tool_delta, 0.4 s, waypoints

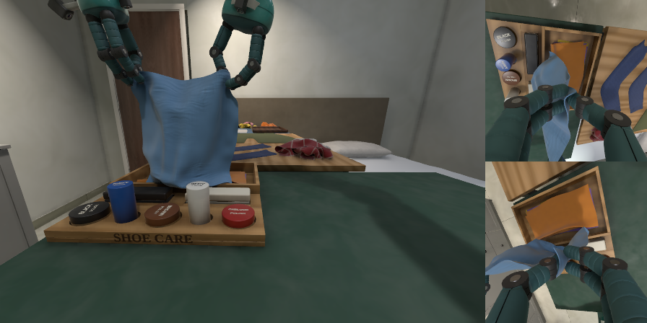R -25 -59 384, -31 95 11, 91 33 -26, 0, tips 0 -8 145, 12 5 145, -12 6 145. L -210 -67 387, 17 96 23, -3 -23 97, 0, tips 0 9 145, 12 -5 144, -12 -6 145. Base. Head 0 15. Camera 985, 0 26 97, 100 0 0

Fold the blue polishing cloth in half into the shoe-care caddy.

R519500517501502507500t500501499i500499499m500499499 L502517521496500500500t500499500i500501500m500501500 B500500500
